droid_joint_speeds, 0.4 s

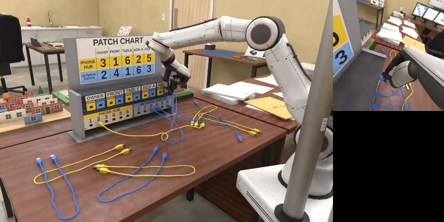R joints -39 29 76 -68 92 99, 675 297 155, 29 12 -95, 33 -94 -1, 2, tips 20 49 176, 23 80 178, 9 64 89, -15 62 79, -32 59 72. Torso joints 330. Base. Camera -505 655 508, 90 -26 -36, -27 -96 2

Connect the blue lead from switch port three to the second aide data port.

[0.00, 0.00, 0.00, 0.00, 0.00, 0.00, 0.95, 0.001, -0.018, 0.002, -0.005, 0.021, 0.000, 0.000, -0.004, 0.006, -0.001, -0.003, 0.006, -0.001, -0.002, 0.004, 0.000, 0.000, 0.000, 0.000]
